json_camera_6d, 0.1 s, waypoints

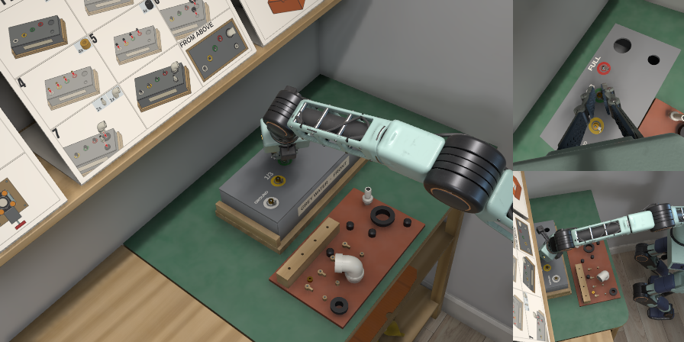R 63 -45 1363, 3 21 98, 99 -14 0, 17. Base. Camera 1871, -10 -69 -71
{"arm": {"position": [0.063, -0.045, 1.363], "rotation": [-0.139, -0.967, 0.215, 0.990, -0.143, -0.002], "gripper": 0.017}, "base": [0.000, 0.000, 0.000]}

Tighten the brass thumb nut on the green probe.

{"arm": {"position": [0.063, -0.045, 1.363], "rotation": [-0.560, -0.817, 0.133, 0.795, -0.486, 0.362], "gripper": 0.017}, "base": [0.000, 0.000, 0.000]}
